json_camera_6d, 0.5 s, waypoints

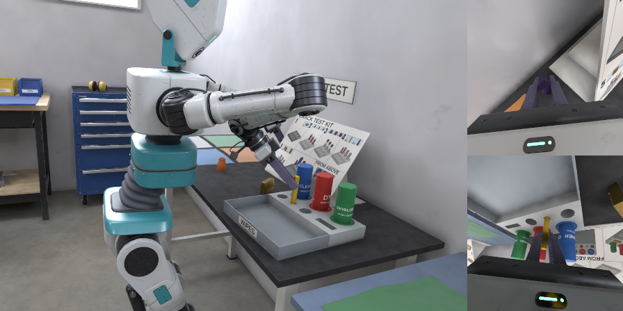R 190 91 1115, 65 74 16, 8 -27 96, 17. L 258 -23 1659, 50 86 12, -22 25 -94, 26. Base. Camera 489, 8 -96 -28
{"right": {"position": [0.190, 0.091, 1.115], "rotation": [-0.757, 0.610, 0.235, 0.079, -0.272, 0.959], "gripper": 0.017}, "left": {"position": [0.258, -0.023, 1.659], "rotation": [0.841, -0.441, -0.312, -0.216, 0.254, -0.943], "gripper": 0.026}, "base": [0.000, 0.000, 0.000]}

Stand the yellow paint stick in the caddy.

{"right": {"position": [0.189, 0.102, 1.119], "rotation": [-0.757, 0.610, 0.236, 0.079, -0.273, 0.959], "gripper": 0.013}, "left": {"position": [0.258, -0.023, 1.659], "rotation": [0.840, -0.440, -0.318, -0.222, 0.256, -0.941], "gripper": 0.023}, "base": [-0.001, 0.000, 0.000]}
